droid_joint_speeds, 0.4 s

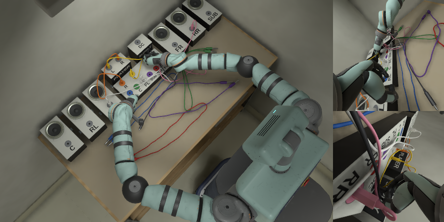R joints 84 32 -72 52 31 -25 -1, 805 -110 79, 80 -34 -49, 40 92 1, 0, tips 13 33 90, 15 46 92, 6 38 53. L joints 92 53 -75 72 123 -59 -11, 650 131 112, 0 0 -100, -51 86 0, 12, tips 14 -22 90, 14 -57 91, 5 -37 62. Torso joints 159. Base. Camera 216 390 1421, 23 -25 -94, -73 -68 0

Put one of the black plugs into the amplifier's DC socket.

[0.00, 0.05, 0.04, 0.10, -0.02, -0.07, 0.04, 1.00, -0.008, -0.051, 0.039, -0.013, 0.053, 0.038, 0.000, -0.003, 0.015, 0.00, 0.02, 0.00, 0.03, -0.01, 0.01, 0.01, 0.84, 0.000, 0.000, 0.000, 0.000, 0.000, 0.000, 0.000, 0.000, 0.000, 0.000, 0.000, 0.000, 0.000]
